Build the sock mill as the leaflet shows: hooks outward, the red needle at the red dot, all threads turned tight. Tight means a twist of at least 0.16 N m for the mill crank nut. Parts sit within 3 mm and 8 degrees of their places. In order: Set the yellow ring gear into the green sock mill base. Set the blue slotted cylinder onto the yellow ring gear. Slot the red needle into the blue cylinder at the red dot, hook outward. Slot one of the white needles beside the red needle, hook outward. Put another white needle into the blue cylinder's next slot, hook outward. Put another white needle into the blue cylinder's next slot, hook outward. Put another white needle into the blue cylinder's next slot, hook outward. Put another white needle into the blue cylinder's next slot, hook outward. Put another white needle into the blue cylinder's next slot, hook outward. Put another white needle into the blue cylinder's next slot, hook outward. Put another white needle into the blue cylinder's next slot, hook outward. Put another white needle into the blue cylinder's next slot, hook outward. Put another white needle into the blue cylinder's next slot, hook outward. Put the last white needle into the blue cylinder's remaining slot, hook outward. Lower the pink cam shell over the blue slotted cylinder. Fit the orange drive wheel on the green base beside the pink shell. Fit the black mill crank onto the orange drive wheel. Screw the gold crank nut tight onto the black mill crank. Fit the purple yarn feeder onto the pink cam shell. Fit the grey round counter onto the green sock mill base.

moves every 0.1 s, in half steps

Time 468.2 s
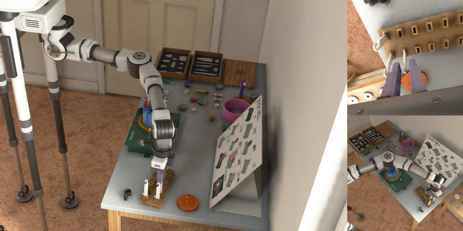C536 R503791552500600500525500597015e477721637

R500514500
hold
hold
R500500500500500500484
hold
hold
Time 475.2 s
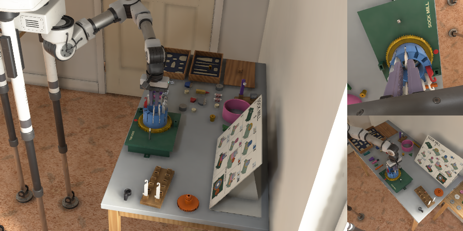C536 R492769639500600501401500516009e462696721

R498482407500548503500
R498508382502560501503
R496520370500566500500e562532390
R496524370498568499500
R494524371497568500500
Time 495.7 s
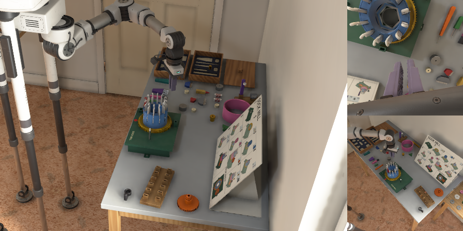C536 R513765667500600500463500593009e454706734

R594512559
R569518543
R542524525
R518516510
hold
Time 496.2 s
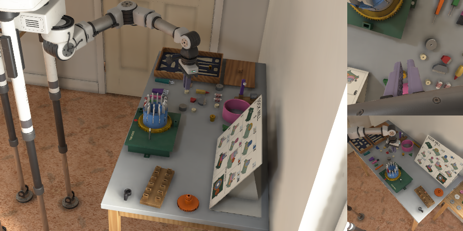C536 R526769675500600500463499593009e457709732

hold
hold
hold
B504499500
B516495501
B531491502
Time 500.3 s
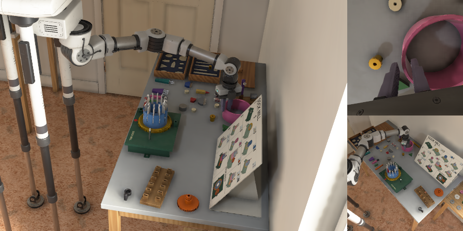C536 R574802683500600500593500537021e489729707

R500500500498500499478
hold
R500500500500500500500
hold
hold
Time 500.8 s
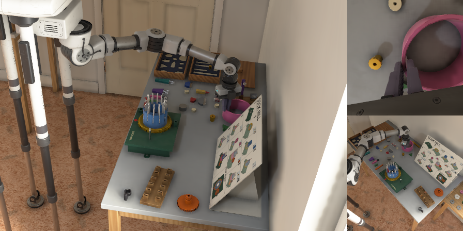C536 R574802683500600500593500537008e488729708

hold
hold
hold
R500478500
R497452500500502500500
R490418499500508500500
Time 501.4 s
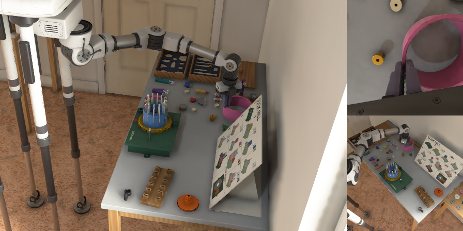C536 R573795683500600500593500536005e488727708

R477398496500520500500
R451396490498544499500
R425408483498568499500
R408426482497582500500
R401438481499588502500
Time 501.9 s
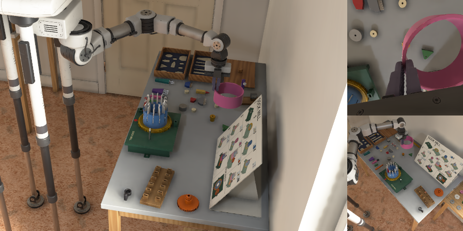C536 R556771679500600498598499482005e478714721

R399446479497592500500e444482553
R398448478497592500500e447490547
R399448479497592500500
R399448479496592499500
R398446478496592499500
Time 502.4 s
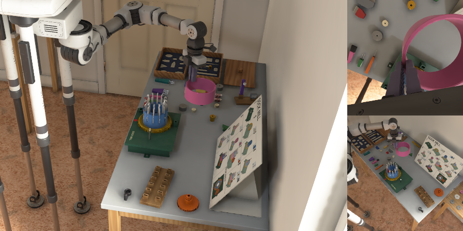C536 R529757673499600496550497414005e464710733

R398446478497592497500
R399448479497592497500e455486525
R402454479496590499500e452470522
R410484479496580499500e459496523
R425522483496568499500e469526521
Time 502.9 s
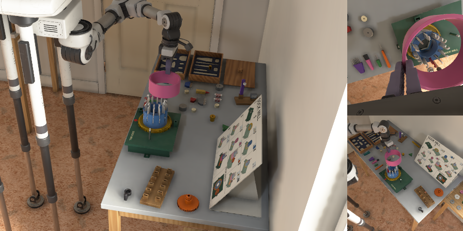C536 R505747668498600495479495402005e452706740

R457558489496542499500
R485578495
R498586499
R500582500
R500564500
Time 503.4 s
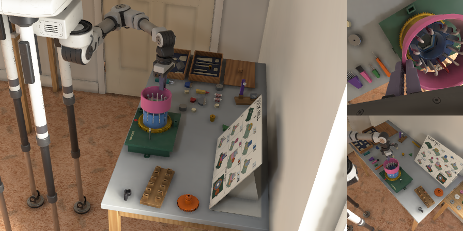C536 R499769667498600494461493408005e449718743

R500544500
R498522499
R498506499
hold
hold
R501500498499502502500
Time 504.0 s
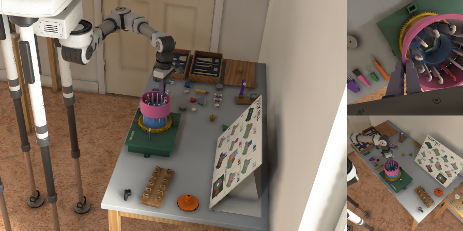C536 R499773667498600494461493408005e448721743

R503502497500502503500
R501506498500502503500
R501508498
R500510500499500502500
R500510500
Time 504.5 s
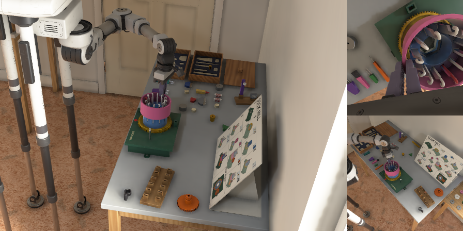C536 R500775666496600494460493408005e449722743

R500510500
R500510500
R500510500
R500510500
R500512500
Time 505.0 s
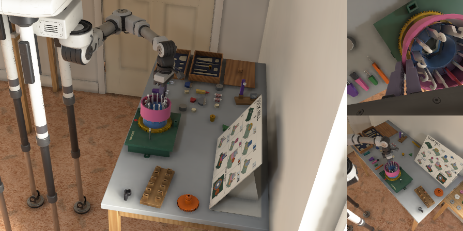C536 R500778666496600494460493408005e449723743

R500512500
R500510500
R498510499
R498510499
R500510500
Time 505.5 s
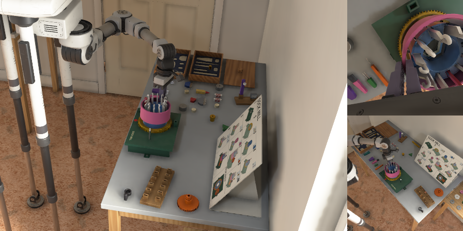C536 R499781666496600494460493408005e449725743

R500506500
R500502500
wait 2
R500500500500500500510
R500500500500500500504
hold
R502500501
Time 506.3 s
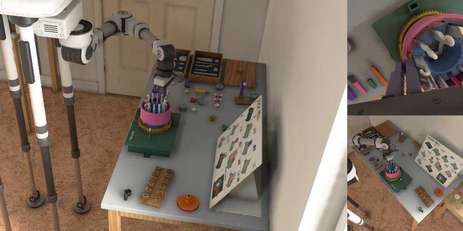C536 R500782666496600494460493408012e449725743

R502494504
R500478503
R500458500
R500440500
R500426497
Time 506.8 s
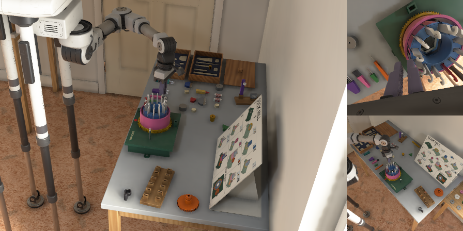C536 R500772667496600494460493408009e449721743

R502416489500498500500
R509422468500496500504
R517454431502490501500
R524488395502486501507
R527520379503484500500
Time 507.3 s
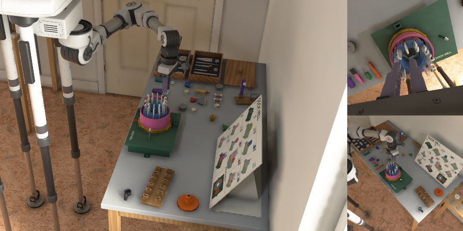C536 R504759649496600495468494405016e463711734

R530536379501484498504
R530544379501484498500
R529544380501484498503
R527544379501484498500
R529544377501482498503
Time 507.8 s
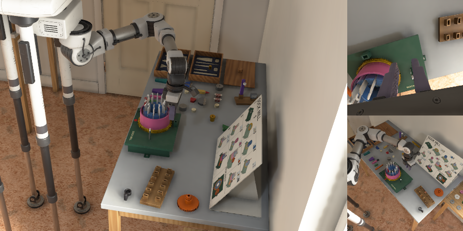C536 R512771617497600497483496402026e488711708

R530544379501482498500
R529544380501484498503
R529546380501484498500
R530546379501484498504
R530546379501484498500e521534374
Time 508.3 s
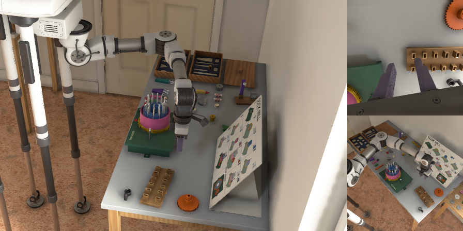C536 R520782584498600499498499400033e501716675

R529544380500484497503
R531546381500484497500
R532544383501484498503
R529546386501484498500
R525548400500486497500
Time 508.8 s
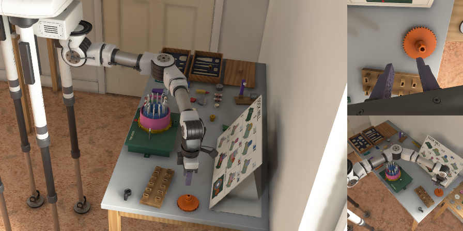C536 R528794552499600500513500401039e500724640

R518544433500490497500
R513536466500494497500
R508520488
hold
hold
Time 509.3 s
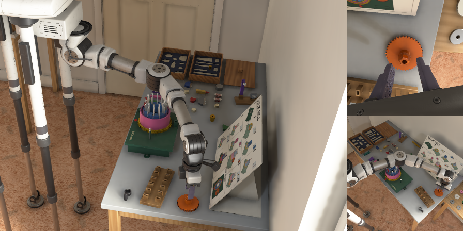C536 R530800545500600500517500401039e496728627

R502508501
R502514501500498500500
R500524500
R499530502500496500500
R500534503500496500500
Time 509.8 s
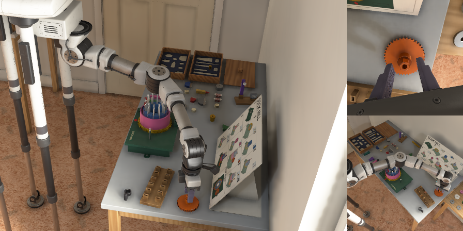C536 R530804545500600500518500402039e495731627

R502534501500496500500
R500528500500496500500
R500520500
hold
hold
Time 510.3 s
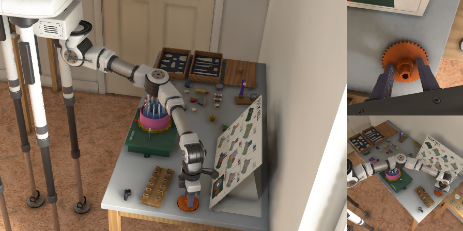C536 R530811546500600500521500402039e495734626

R500500500500500500461
hold
hold
hold
hold
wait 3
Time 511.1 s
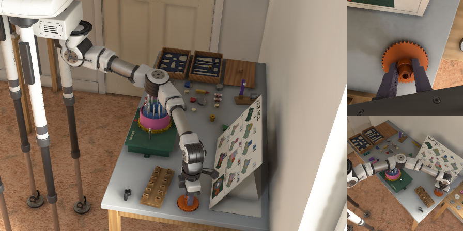C536 R530811546500600500521500402025e495734626

R497478503
R494456510
R485434532500498500500
R472426558500496500500
R459436581500494500500
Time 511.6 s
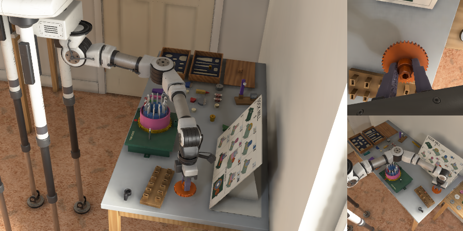C536 R525797554501600500523499403025e499727637

R450454599502494501500
R445464608500494503500
R443468609500494503500
R443468609502494501500
R443468607502492501500
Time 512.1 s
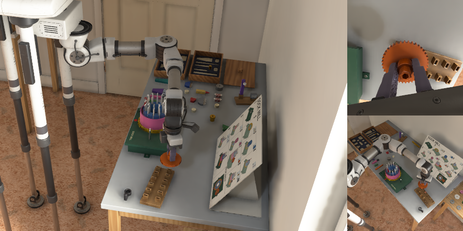C536 R512788580501600499528499404025e502718669

R445468608502492501500
R443470609502494504500
R443470609500494503500
R445470608502494501500e457486605
R447480605502494501500e451490597
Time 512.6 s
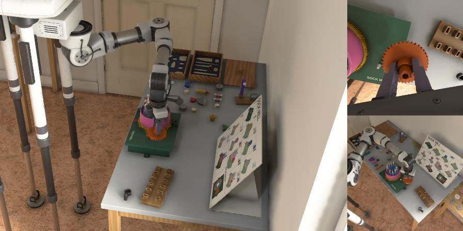C536 R495779611500600500534500406025e493712698

R452494593502494501500
R468512562
R484526528
R495522509
hold
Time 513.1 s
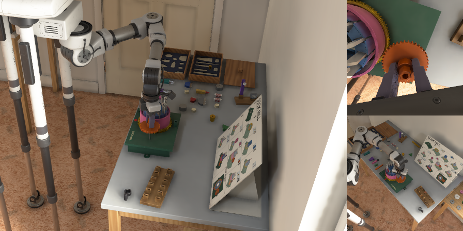C536 R489783623499600500536501407025e486712712

R500500500500498500500
hold
hold
R502500501
R502500501499500502500
R504502501
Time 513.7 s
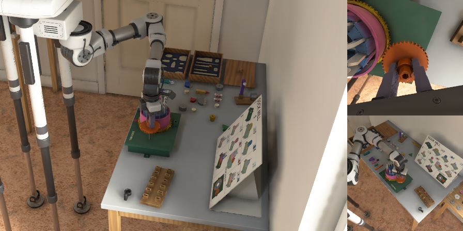C536 R489783623499600500537500407025e485713712

R503506500
R500510500
R499512502
R500512500
R500510500
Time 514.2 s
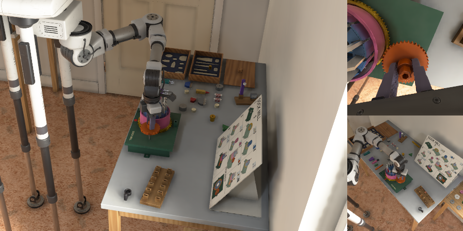C536 R489785623499600500537500407025e486714712

R500510500
R500512500
R500512500
R500512500
R502512501
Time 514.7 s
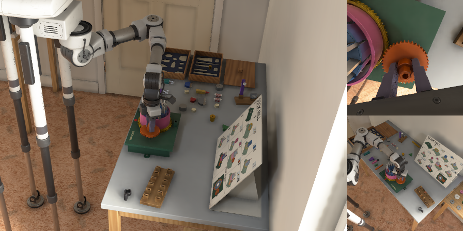C536 R489788623499600500537500407025e486716712

R502510501
R502510501
R502512501
R502512501
R502512501
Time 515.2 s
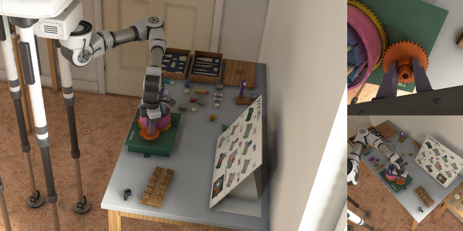C536 R489792623499600500537500407025e486717711

R502512501
R502512501
R502510501
R502510501
R502512501
